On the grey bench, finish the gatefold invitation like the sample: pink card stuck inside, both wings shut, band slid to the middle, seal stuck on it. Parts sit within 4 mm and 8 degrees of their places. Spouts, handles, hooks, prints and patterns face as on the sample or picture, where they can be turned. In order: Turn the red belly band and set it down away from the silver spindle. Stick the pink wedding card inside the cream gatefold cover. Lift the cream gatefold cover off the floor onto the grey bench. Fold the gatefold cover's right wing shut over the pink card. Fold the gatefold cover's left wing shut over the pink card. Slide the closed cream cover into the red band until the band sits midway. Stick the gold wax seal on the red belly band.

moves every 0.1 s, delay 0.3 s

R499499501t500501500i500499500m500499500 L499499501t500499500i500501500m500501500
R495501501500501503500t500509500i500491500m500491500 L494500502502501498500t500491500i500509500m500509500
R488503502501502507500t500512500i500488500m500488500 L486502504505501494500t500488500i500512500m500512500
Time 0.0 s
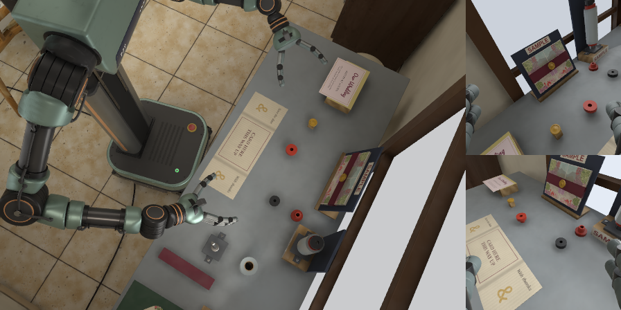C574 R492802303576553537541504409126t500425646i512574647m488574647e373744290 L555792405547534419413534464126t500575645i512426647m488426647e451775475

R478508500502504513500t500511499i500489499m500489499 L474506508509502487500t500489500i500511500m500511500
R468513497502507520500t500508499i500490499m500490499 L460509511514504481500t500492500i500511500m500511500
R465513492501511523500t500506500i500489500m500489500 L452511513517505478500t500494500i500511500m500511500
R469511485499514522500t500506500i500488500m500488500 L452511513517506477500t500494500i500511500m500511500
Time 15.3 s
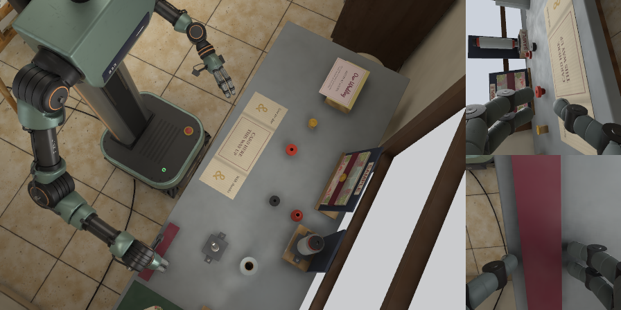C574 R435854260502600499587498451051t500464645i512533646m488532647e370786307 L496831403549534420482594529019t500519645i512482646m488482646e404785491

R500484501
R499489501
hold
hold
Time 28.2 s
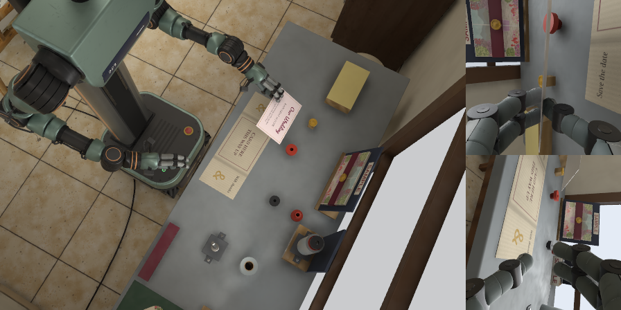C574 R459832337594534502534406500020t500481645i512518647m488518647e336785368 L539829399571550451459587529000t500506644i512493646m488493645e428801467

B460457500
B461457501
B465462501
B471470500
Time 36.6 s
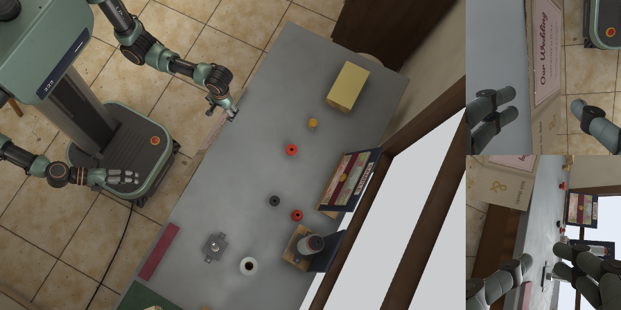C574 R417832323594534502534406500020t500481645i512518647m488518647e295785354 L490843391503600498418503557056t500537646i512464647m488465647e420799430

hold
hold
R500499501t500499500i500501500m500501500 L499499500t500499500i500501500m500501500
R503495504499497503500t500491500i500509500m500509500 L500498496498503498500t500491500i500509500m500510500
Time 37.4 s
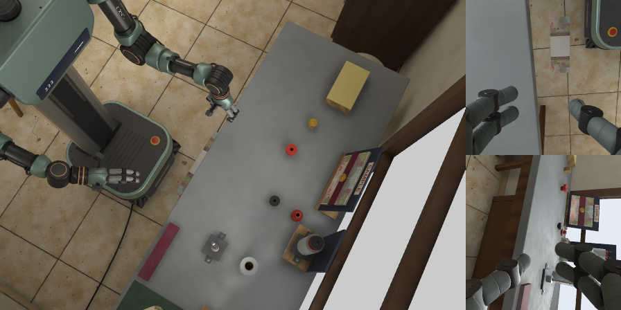C574 R419831325593537505537407503030t500476645i512523647m488523647e295785354 L491842390504600496420506559047t500532646i512468647m488469647e420799430

R516484513495484518500 L503494479488517492500t500495499i500504499m500505499
R516484513495484519500 L503494477487518491500t500487496i500511498m500511497
R513487511496487515500 L505493475486520490500t500499500i500501500m500502500
R510489509498490511500 L505492472484522490500i500500501m500497501
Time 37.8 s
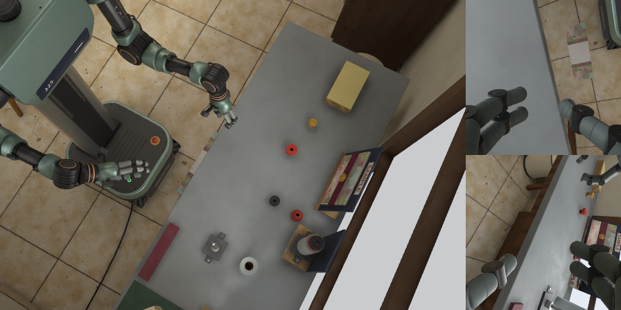C574 R425825330579558520556419518055t500463645i512536647m488536647e305792353 L492840381512597479435523572031t500525645i512475646m488477647e418800431

R504494506499494507500 L504492472484521490500t500505502
L503493474486519491500
L502495481489514493500m500499500
L502496488493509495500
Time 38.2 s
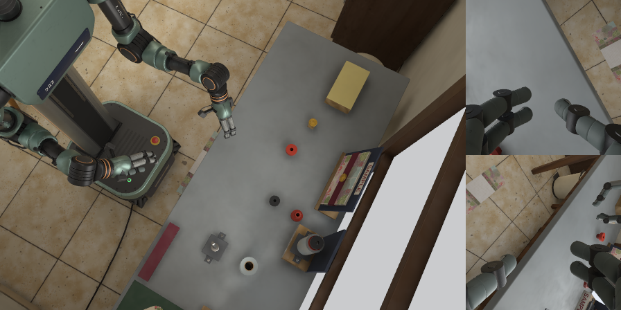C574 R430820334561574529566432532056t500463645i512536647m488536647e329799359 L495837369514588454464548580024t500521645i512479646m488480646e417800433

L501497494496505497500
hold
hold
hold
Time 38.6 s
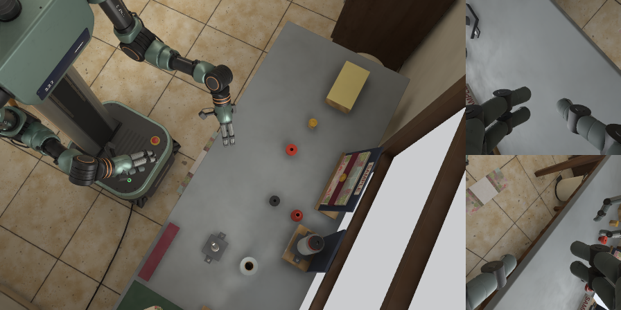C574 R430820334560575529567433533056t500463645i512536647m488536647e332800360 L496835361512579440484561578026t500522645i512479647m488479647e419800434

hold
L499499500
B500499502
B498495509
B496489519
B494482531
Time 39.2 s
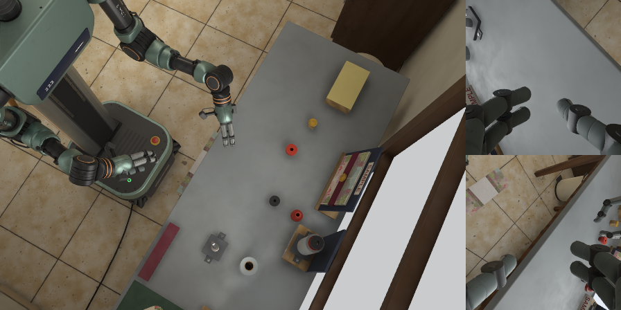C574 R430820334560575530567433533056t500463645i512536647m488536647e332800359 L496835361512579440485562577026t500522645i512479647m488479647e420800434

B492476541
B490471549
B489467557
B489463565
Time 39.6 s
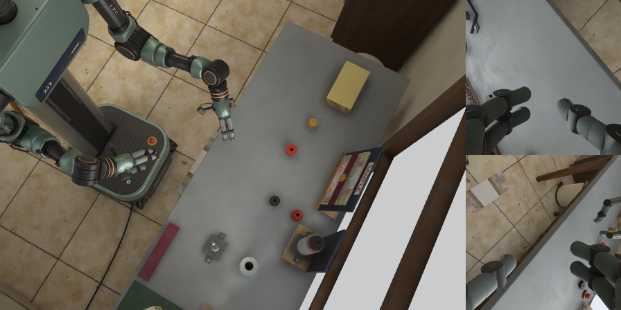C574 R431820336557575534564433538056t500463645i512536647m488536647e331799355 L494835367516579440479562576026t500522645i512479647m488479647e414800434

B488460570
B487457575
B487455578
B487455578
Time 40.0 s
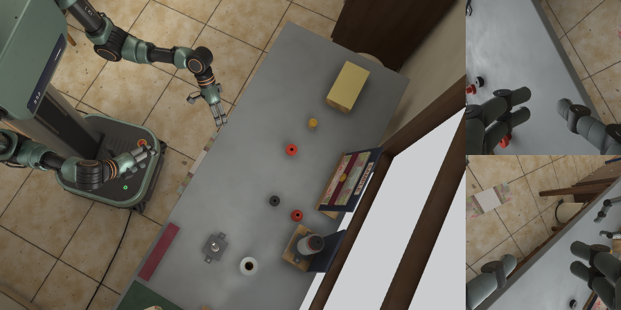C574 R430820339550575543556433549056t500463645i512536647m488536647e328800341 L487835381527579444466562571026t500522645i512479647m488479647e397800433

B487455578
B487456577
B488459572
B488461569
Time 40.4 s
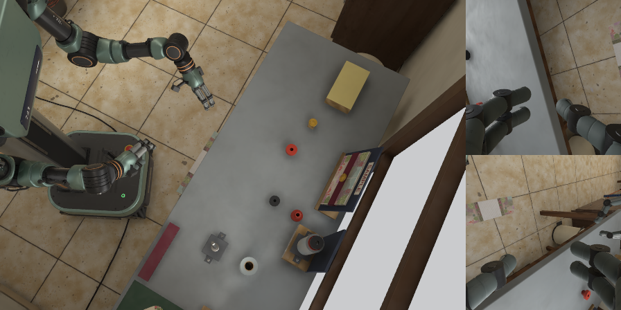C574 R428820343539575554543433561056t500463645i512536647m488536647e330800321 L474835397539579452450562561026t500522645i512479647m488479647e375800427

R499499500 B489466559
B490470552
B492475545
B494481535
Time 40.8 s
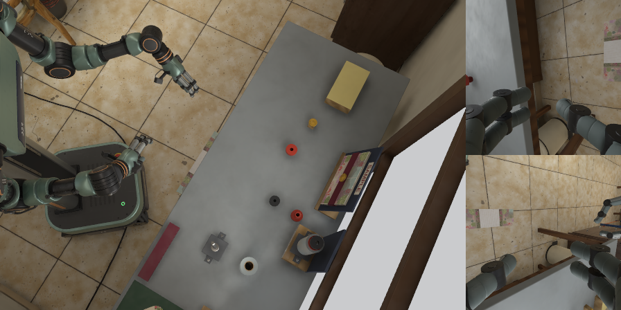C574 R427820346526574561529433568056t500463645i512536647m488536647e335800303 L459835409549579462438562549026t500522645i512479647m488479647e356800417

B496487524
B497492513
hold
hold
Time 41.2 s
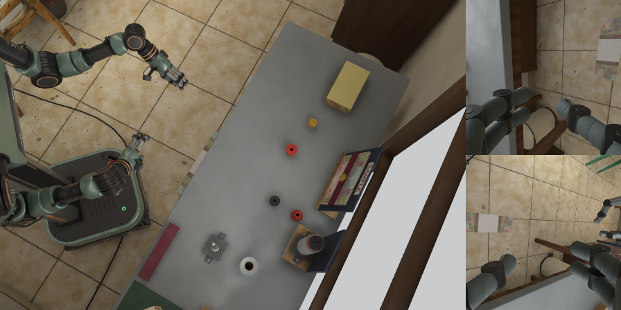C574 R425820348518574564521433572056t500463645i512536647m488536647e340800293 L450835414553579469432562540026t500522645i512479647m488479647e345800408

hold
hold
hold
hold
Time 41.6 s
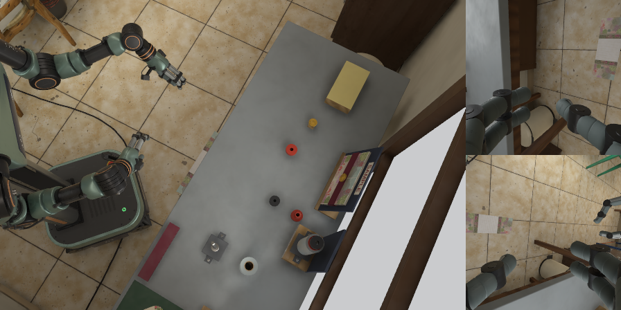C574 R425820348517575564520433572056t500463645i512536647m488536647e341800291 L449835415553579469432562539026t500522645i512479647m488479647e343800406

R499501499 L499501499
R499504500e501505500 L499504500e501505500
R499508500e501510501 L499508500e501510500
R500511500e501514501 L500511500e501513500
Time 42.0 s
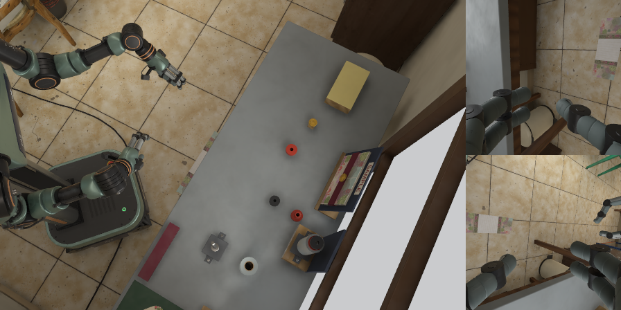C574 R425820348517574564520433572056t500463645i512536647m488536647e341799291 L449835415553579469432562539026t500522645i512479647m488479647e343800406

R500514500e501516500 L500514500e501516500
R499518499e500519500 L499517499e500519500
R499521499e500520499 L499521499e500520500
R499525500e499520498 L499524500e500520500
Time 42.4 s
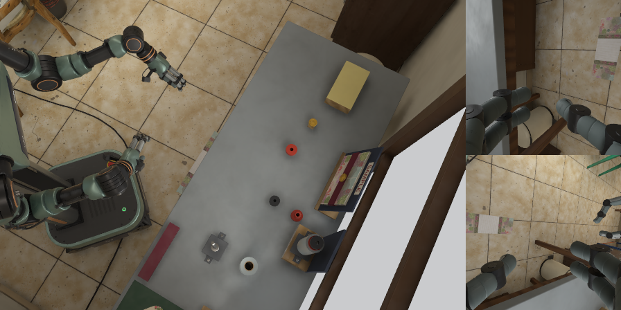C574 R425824348517575564520433572056t500463645i512536647m488536647e341803291 L449840415553579469432562539026t500522645i512479647m488479647e343803406

R499523500e499520499 L499523500e500520500
R499522499e500521499 L499521500e500521500
R499520499e501521500 L499519500e501521500
R499520500e501521501 L500519499e501521500
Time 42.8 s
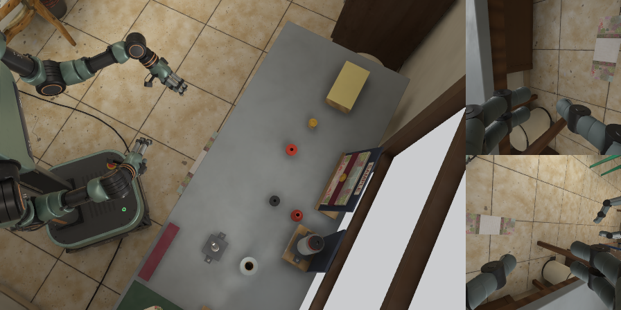C574 R425835348517574564520433572056t500463645i512536647m488536647e341811291 L449850415553579469432562539026t500522645i512479647m488479647e343812406

R499518500e501520501 L500519499e501520500
R499520500e501521500 L499520500e500520500
R499519499e501521500 L499519500e500520500
R499520499e501521500 L499520500e500521500
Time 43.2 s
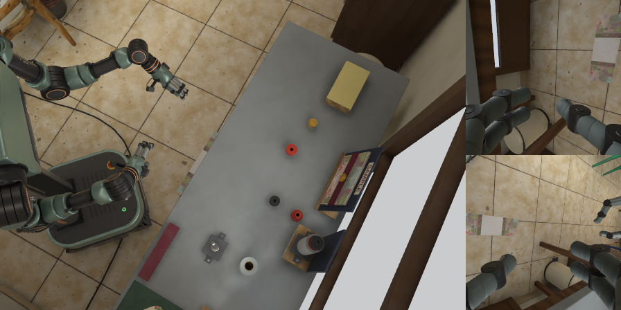C574 R425844348517574564520433572056t500463645i512536647m488536647e341821291 L449859415553579469432562539026t500522645i512479647m488479647e343821406

R500519500e501521500 L500518499e501520500
R500521500e501521500 L499520499e501521500
R499520500e501521500 L499519500e500521500
R499520499e500521500 L499520500e500520500
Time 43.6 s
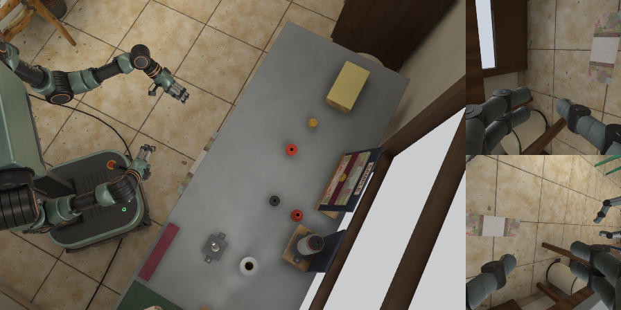C574 R425853348517575564520433572056t500463645i512536647m488536647e341830291 L449868415553579469432562539026t500522645i512479647m488479647e343830406

R499520499e500521500 L500520500e501520500
R499519500e501521500 L500519500e501520500
R499520500e501520500 L499519499e500520500
R500520500e501520500 L499520499e500520500
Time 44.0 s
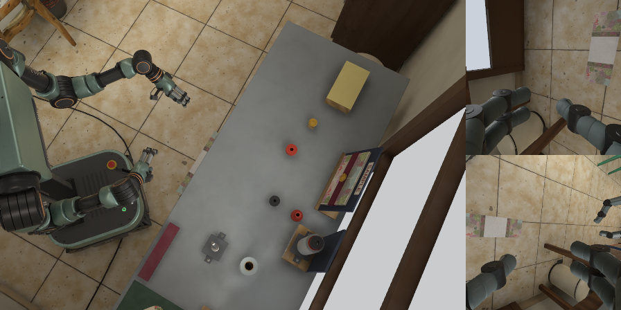C574 R425862348517575564520433572056t500463645i512536647m488536647e341839291 L449877415553579469432562539026t500522645i512479647m488479647e343839406

R499519499e501520500 L499519500e500520500
R499518499e501521501 L500518500e501520500
R499519500e501521501 L500519500e501520500
R500520500e501521500 L499520500e500520500
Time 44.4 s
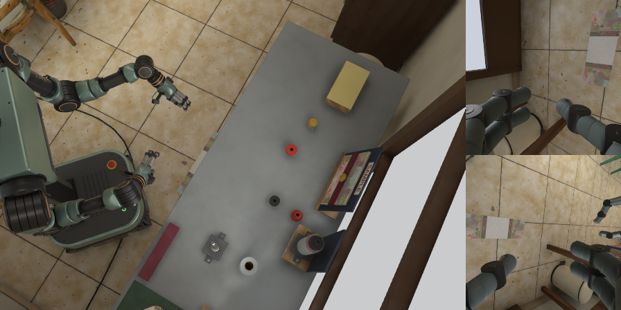C574 R425871348517574564520433572056t500463645i512536647m488536647e341848291 L449886415553579469432562539026t500522645i512479647m488479647e343848406

R500520500e501521500 L499520500e500521500
R499519500e500521500 L499519499e500521500
R499519500e500521501 L500519499e501521500
R499520499e500521500 L500520500e501521500
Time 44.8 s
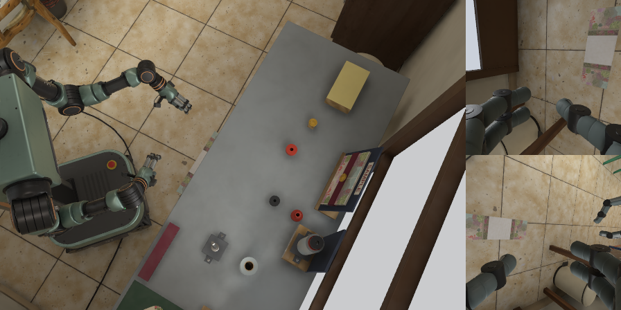C574 R425880348517575564520433572056t500463645i512536647m488536647e341857291 L449895415553579469432562539026t500522645i512479647m488479647e343857406

R500520499e501521500 L500520500e500521500
R500521500e501521500 L499520500e500521500
R500520500e501521500 L499519499e500521500
R499519500e500520500 L499519500e500520500
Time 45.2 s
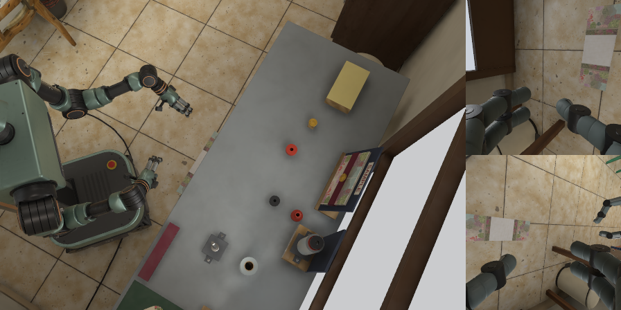C574 R425889348517575564520433572056t500463645i512536647m488536647e341866291 L449904415553579469432562539026t500522645i512479647m488479647e343866406

R499519500e500520500 L499519500e500520500
R499517500e501520501 L500517500e501520500
R499514499e502521502 L500514499e501520500
R500511499e502517501 L500510499e501517500
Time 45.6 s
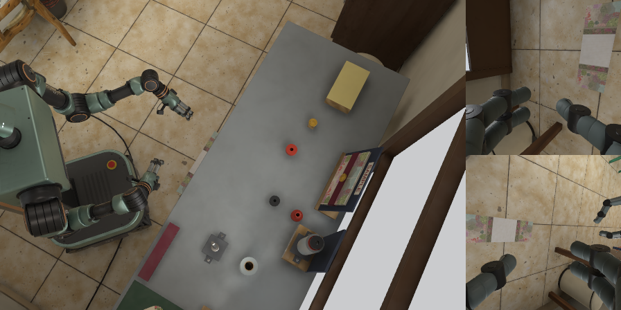C574 R425898348517574564520433572056t500463645i512536647m488536647e341875291 L449913415553579469432562539026t500522645i512479647m488479647e343875406

R500507500e501510501 L499506500e500510500
Re500503500 L499503500e500503501
L499501500
hold
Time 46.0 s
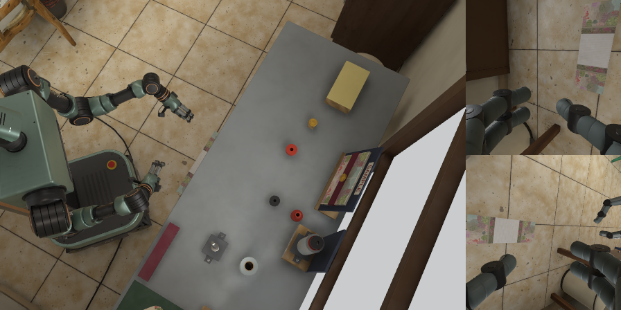C574 R425904348517575564520433572056t500463645i512536647m488536647e341884291 L449919415554579469432562539026t500522645i512479647m488479647e343884406

hold
L500500500
R499503500 L500502500
R499506500e500507500 L500505500e500507500
R500509499e501512500 L499509499e500512500
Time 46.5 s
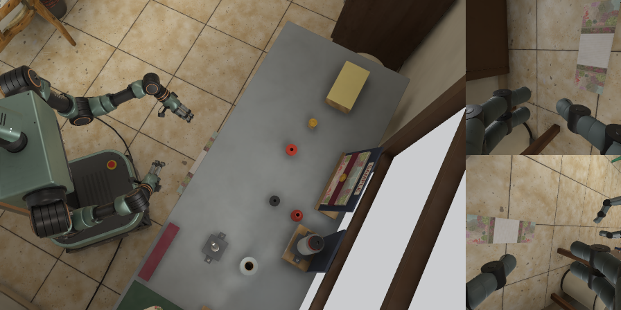C574 R425905348517575564520433572056t500463645i512536647m488536647e341884291 L448920415553579469432562539026t500522645i512479647m488479647e343884406

R500512499e501516500 L499513499e500515500
R500516500e500517500 L500516500e500517500
R499520500e500520500 L500520500e500520500
R499523500e500521499 L500522500e500521500
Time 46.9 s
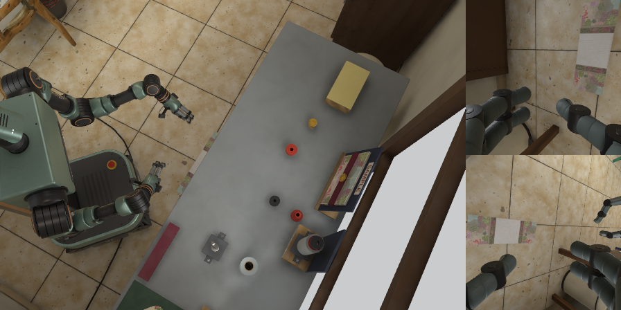C574 R425908348517575564520433572056t500463645i512536647m488536647e341887291 L448923415553579469432562539026t500522645i512479647m488479647e343887406

R499526500e499521498 L499525500e500521500
R500523500e499520499 L499523500e500520500
R500520499e500520500 L500520500e500520500
R500519499e501520500 L500518499e501520500
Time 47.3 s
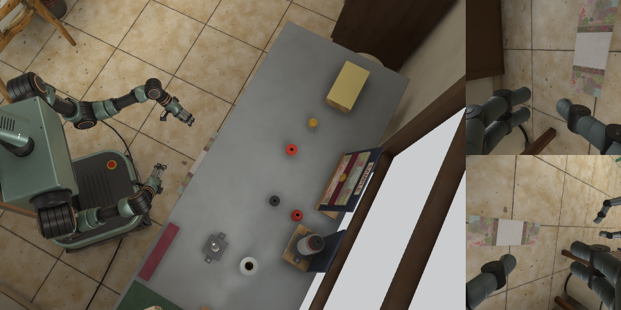C574 R425918348517574564520433572056t500463645i512536647m488536647e341895291 L449933415553579469432562539026t500522645i512479647m488479647e343895406

R499519500e500520500 L500518499e500520500
R499519500e500520500 L499519500e500520500
R499519500e500520500 L499519500e500520500
R500520500e500521500 L500520500e500520500
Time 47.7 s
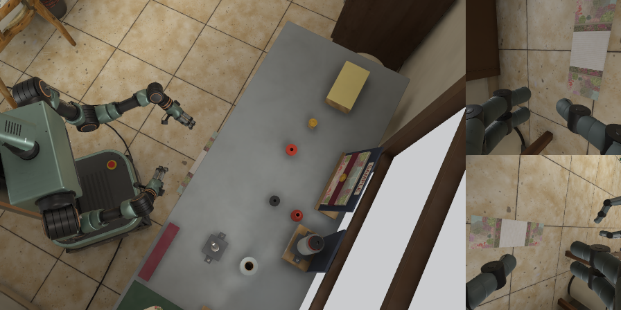C574 R425927348517575564520433572056t500463645i512536647m488536647e341904291 L449942415553579469432562539026t500522645i512479647m488479647e343904406

R500519500e501521500 L500519500e501520500
R500520500e500521500 L500520500e500520500
R499519499e500520500 L499519500e500520500
R499519499e500520500 L499518500e500520500
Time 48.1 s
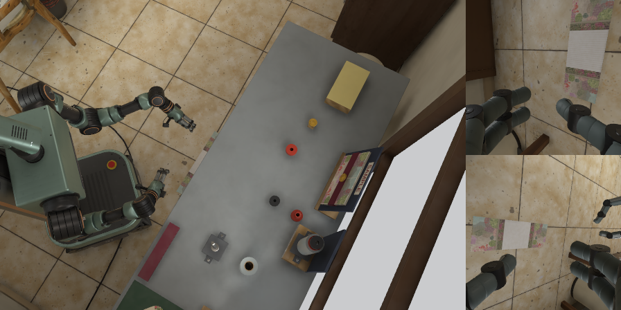C574 R425936348517574564520433572056t500463645i512536647m488536647e341913291 L449952415553579469432562539026t500522645i512479647m488479647e343913406

R500518500e501520500 L500518500e500520500
R500520500e500520500 L500520500e500520500
R500520500e500521500 L500520499e500521500
R499519500e500521500 L499519499e500521500
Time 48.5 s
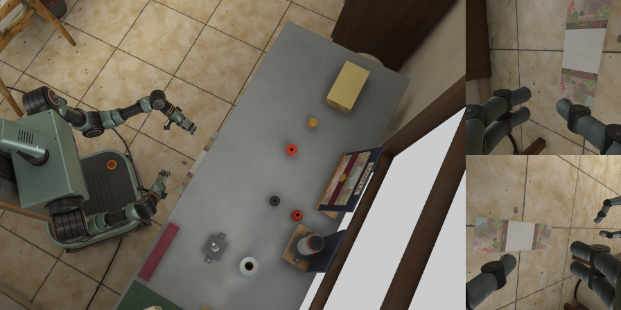C574 R425945348517575564520433572056t500463645i512536647m488536647e341922291 L448960415553579469432562539026t500522645i512479647m488479647e343922406

R499520500e500521500 L500520500e500521500
R500520500e500521500 L500519500e500521500
R500520500e500521500 L500519500e500521500
R500521500e500521500 L499521500e500521500
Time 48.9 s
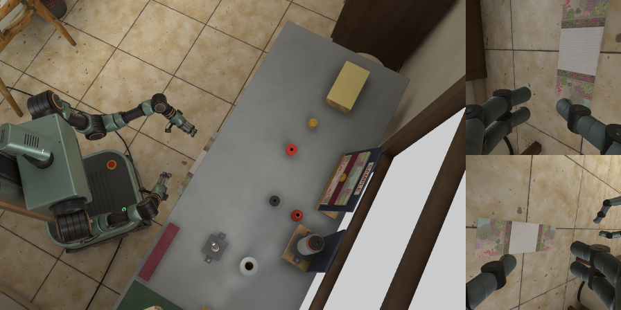C574 R425954348517574564520433572056t500463645i512536647m488536647e341931291 L448969415553579469432562539026t500522645i512479647m488479647e343931406

R499519500e500520500 L500520500e500520500
R499519500e500520500 L500519500e500520500
R500520500e500521500 L500519500e500521500
R500521500e501521499 L499520500e500521500
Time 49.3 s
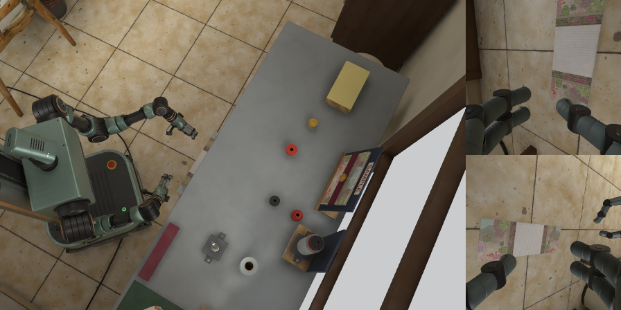C574 R425963348517574564520433572056t500463645i512536647m488536647e341940291 L448979415553579469432562539026t500522645i512479647m488479647e343940406

R500519499e501521499 L500519500e500521500
R500518499e500520500 L500518500e500520500
R500519500e500520500 L500519499e500520500
R500519500e500520501 L500519499e500520500
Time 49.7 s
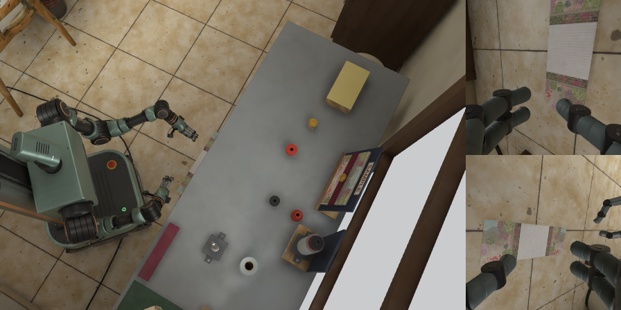C574 R425973348517574564520433572056t500463645i512536647m488536647e341949291 L448988415553579469432562539026t500522645i512479647m488479647e343949406

R500519500e500520500 L500519500e500520500
R499520500e500520500 L500519500e500520500
R499518500e500520501 L500517500e500520500
R500514500e501520502 L499514500e500520500
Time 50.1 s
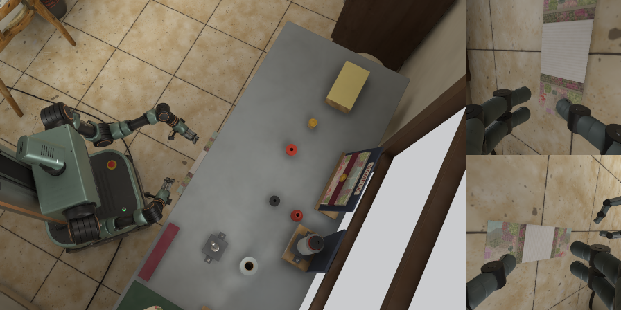C574 R425981348517575564520433572056t500463645i512536647m488536647e341958291 L449996415553579469432562539026t500522645i512479647m488479647e343958406

R500510500e502517502 L499511500e500517500
R500506500e501511501 L500506500e501510500
R500503500 L500502500
R500501500
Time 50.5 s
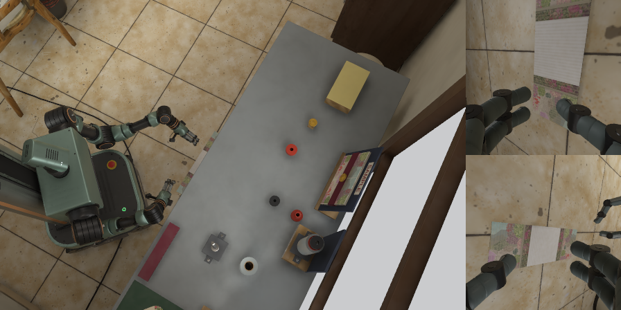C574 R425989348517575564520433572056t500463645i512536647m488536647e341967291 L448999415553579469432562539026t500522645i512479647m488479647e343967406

hold
L500500500
hold
hold
R504503501 L500503498
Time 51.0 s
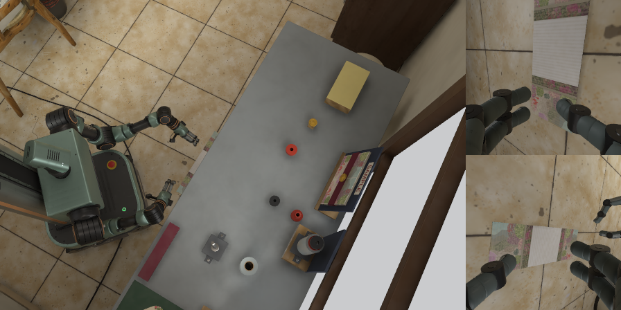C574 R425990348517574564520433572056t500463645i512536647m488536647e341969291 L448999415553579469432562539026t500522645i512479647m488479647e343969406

R510507503 L499509496
R519513506 L498519492501500501500
R529519510 L497529489501500502500
R536523512 L496531489501500502500
R538525513 L497517493
